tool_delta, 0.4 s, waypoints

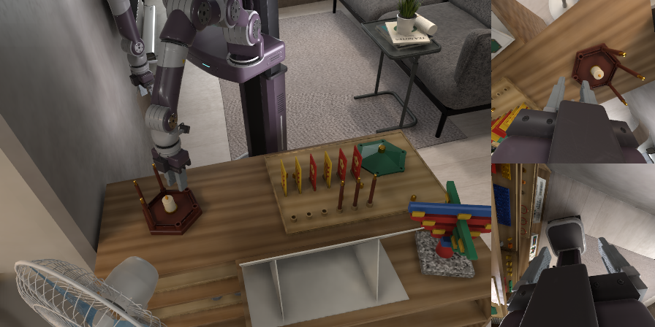R -465 826 1260, -1 100 0, -63 -1 77, 94. L -275 779 737, -4 100 -6, -84 0 54, 32. Base. Camera 996, -7 70 71, 100 10 0

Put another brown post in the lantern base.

R500500500 L412377492500496500500 B500500500
